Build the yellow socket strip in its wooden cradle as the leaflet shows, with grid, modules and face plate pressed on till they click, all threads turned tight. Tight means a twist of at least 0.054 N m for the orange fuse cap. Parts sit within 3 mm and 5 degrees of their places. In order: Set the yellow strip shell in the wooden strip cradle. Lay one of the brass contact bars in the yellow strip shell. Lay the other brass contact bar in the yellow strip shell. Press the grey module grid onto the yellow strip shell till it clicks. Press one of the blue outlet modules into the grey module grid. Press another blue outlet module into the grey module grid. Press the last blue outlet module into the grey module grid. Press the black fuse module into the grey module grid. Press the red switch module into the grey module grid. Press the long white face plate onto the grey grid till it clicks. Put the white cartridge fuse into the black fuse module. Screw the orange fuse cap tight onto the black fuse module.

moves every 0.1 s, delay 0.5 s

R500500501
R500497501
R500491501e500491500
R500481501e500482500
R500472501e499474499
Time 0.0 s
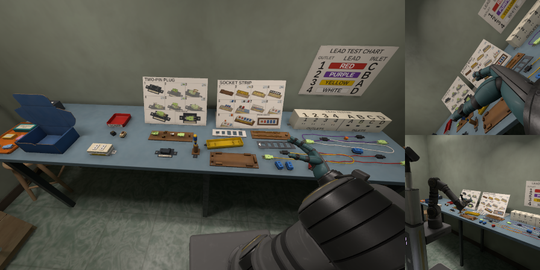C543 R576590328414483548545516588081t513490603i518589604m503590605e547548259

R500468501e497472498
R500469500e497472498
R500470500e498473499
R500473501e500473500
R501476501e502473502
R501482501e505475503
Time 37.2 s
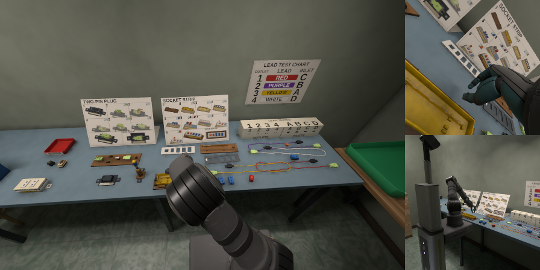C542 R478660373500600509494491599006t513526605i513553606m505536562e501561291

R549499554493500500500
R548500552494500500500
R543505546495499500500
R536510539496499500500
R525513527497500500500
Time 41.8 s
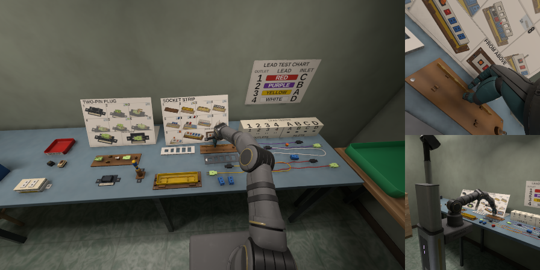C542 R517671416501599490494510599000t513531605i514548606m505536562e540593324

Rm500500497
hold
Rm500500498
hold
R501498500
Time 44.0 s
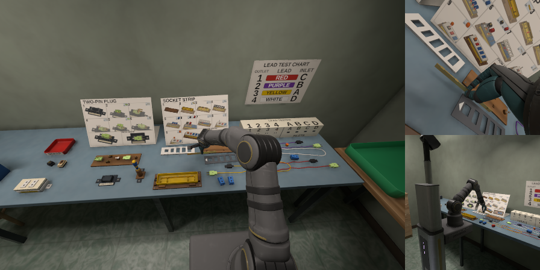C542 R493660387501600490494510599000t512533604i514546605m505536559e528565309

R463504455
R469508462
R479510473
R487510483
R494507492t501503499
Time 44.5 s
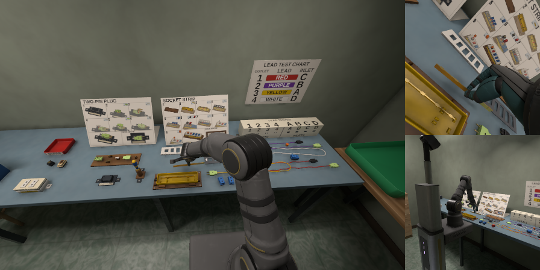C542 R475660367501600490494510599000t512533604i514546605m505536559e518559300

hold
hold
hold
hold
hold
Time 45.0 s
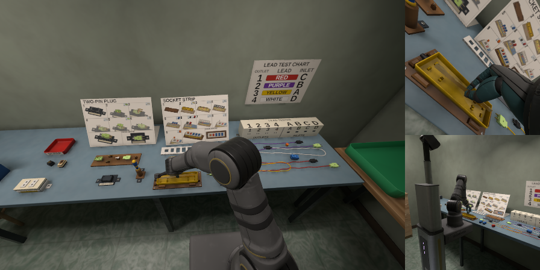C542 R465663354501599490494510599000t512533604i514546605m505536559e512559297

hold
hold
hold
R501501500501501500500
R501502500503503499500
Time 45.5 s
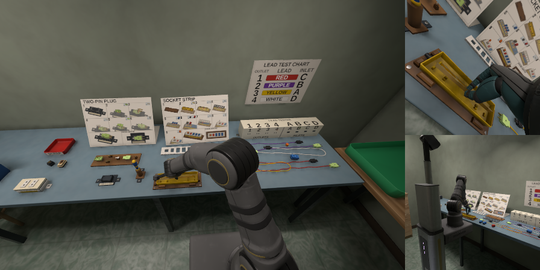C542 R464664354501599490494510599000t513532604i514546605m505536559e512559297

R500505499504505498500
R500507499505505498500
R500508500504504498500
R501507500
hold
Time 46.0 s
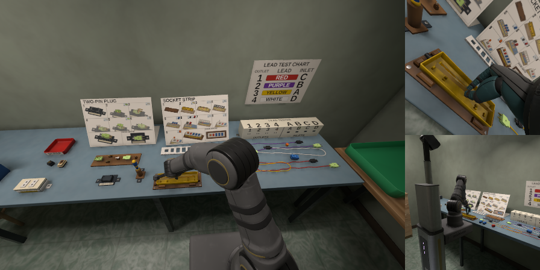C542 R464664354501600490494510599000t513532604i514546605m505536559e511559297

R501502500
hold
hold
hold
hold
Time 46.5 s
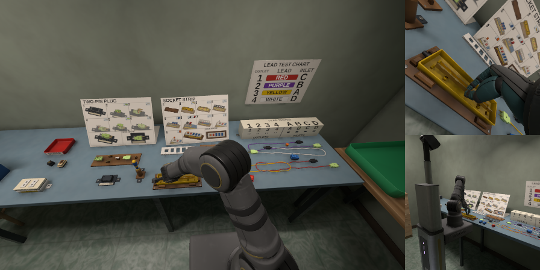C542 R464667354503600495500505600000t513532604i514546605m505536559e508561297

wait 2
R501500501
R501501501
R501502500
R501502500
R501502500499500500500
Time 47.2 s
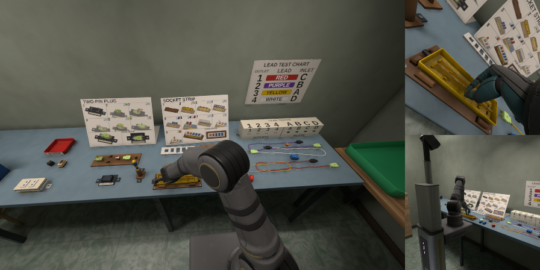C542 R464667354503600495500505600000t513532604i514546605m505536559e508561297

R501502500498500500500
R501502500496500500500
R500502500495500500500
hold
hold
hold
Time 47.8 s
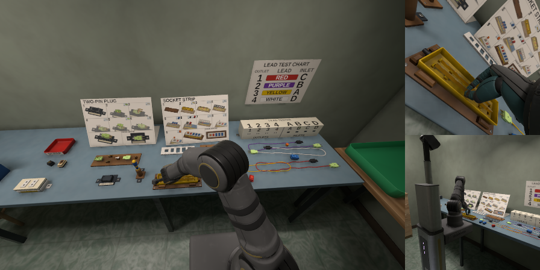C542 R464668354503600495500505600000t513532604i514546605m505536559e508562298

hold
hold
hold
R502500500
hold
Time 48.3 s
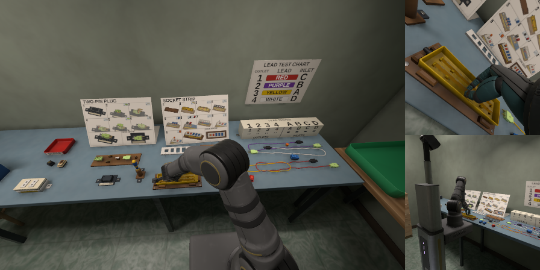C542 R464669353503599490500510600000t513532604i514546605m505536559e508562299

hold
hold
Rt501503500i500498500
Rt500501500i500499500
Rt500499500i500501500
hold
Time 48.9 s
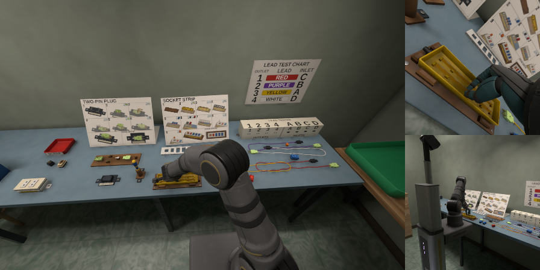C542 R465669353503599490500510600000t513532604i514546605m505536559e508562299

Rt500499500i500501500
Rt500499500i500501500
hold
R501499500
hold
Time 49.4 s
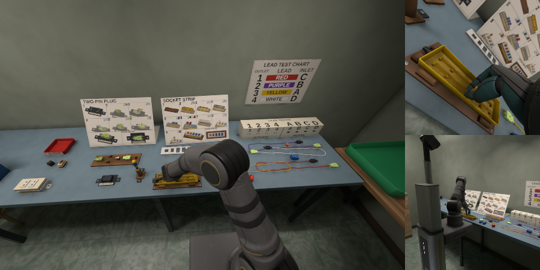C542 R465669353503599490500510600000t513531604i514547606m505536559e508562299

R501498500
R501497500
R501495501
R501493501i499501500m500500502
R501490500
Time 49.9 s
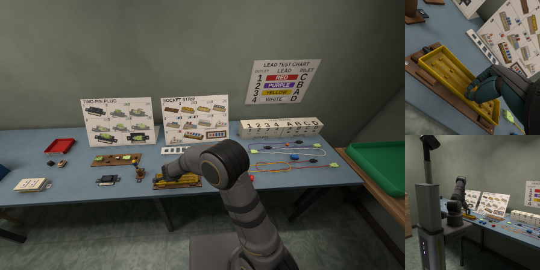C542 R465669353503599490500510600000t512531604i514548605m505536559e508562299

R500487500t500499500i500501500
R500485500i500501500m500500502
R501485500
R501489500
hold
